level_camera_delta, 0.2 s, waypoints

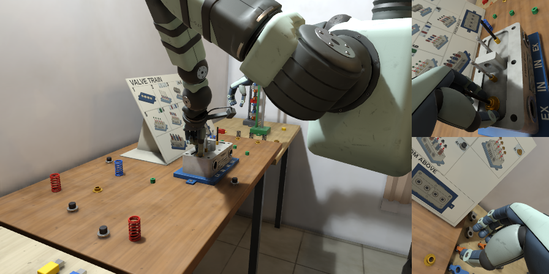R 132 196 1202, -1 100 0, -78 0 62, 30, tips 13 18 105, 18 61 105, 3 61 105, -10 61 102. L -13 272 804, 10 99 3, 25 0 -97, 14, tips 12 -21 105, 12 -58 106, 6 -37 59, -8 -34 54. Base. Camera 350, 1 27 96, 100 -3 0

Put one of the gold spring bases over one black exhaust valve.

R500500500500500500499t500500500i500500500m500500500r500501500 L499475500500500500498t500499500i500502500m500500501r500500501 B500500500
